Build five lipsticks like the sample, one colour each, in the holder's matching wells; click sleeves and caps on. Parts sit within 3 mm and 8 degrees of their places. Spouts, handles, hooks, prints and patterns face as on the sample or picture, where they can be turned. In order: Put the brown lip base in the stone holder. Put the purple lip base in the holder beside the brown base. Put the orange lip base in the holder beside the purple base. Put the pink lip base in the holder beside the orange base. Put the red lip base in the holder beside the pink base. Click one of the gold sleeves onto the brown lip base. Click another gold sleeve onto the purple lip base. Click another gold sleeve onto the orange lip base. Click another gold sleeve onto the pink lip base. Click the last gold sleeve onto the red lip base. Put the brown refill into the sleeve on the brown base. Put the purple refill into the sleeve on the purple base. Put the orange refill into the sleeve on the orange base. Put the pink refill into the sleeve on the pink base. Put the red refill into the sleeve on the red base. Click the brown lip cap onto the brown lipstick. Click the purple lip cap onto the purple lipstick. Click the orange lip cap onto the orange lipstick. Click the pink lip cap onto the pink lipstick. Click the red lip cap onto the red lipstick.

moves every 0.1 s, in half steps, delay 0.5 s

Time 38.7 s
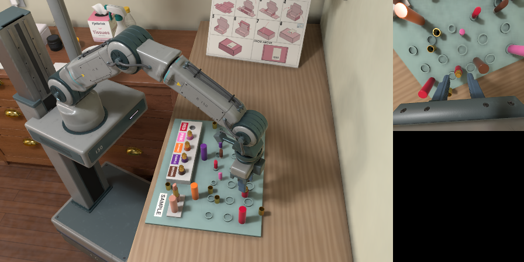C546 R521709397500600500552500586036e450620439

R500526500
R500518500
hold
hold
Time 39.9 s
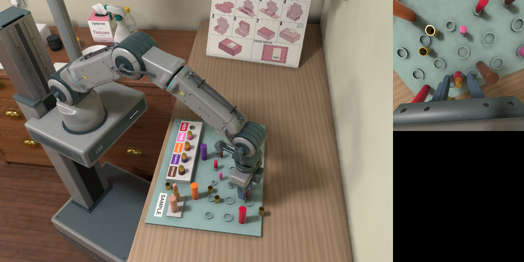C546 R521719397500600500552500586021e453623437

R498452501
R495424507
R488408520
R472424549
R457454576
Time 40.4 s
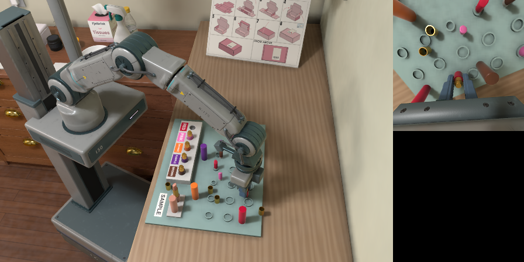C546 R521718397500600500552500586019e452623438

R450480592
R447494595500500500500
R446502596
R444502597
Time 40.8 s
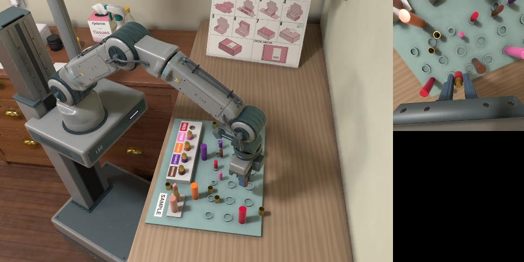C546 R519702400500600500552500586019e446612443

R446502596
R446502596
R446502596500500500500
R446504596
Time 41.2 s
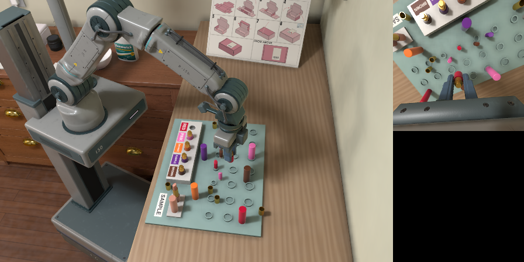C546 R508698419501600500552500586019e436599454

R447512595
R450522592
R458536573
R470546553
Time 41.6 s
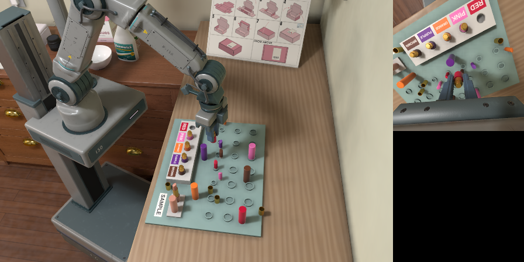C546 R496699439501600500552500585019e426590464

R482546530
R492536514
R497518504
hold
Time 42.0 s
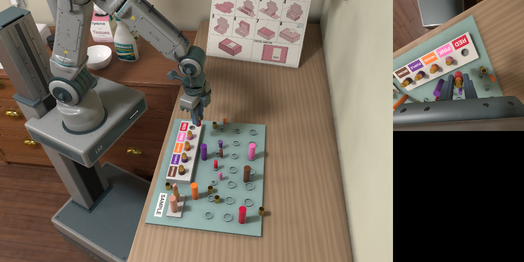C546 R485703459501600499552500586019e419586471

hold
hold
R499508498
R499518498
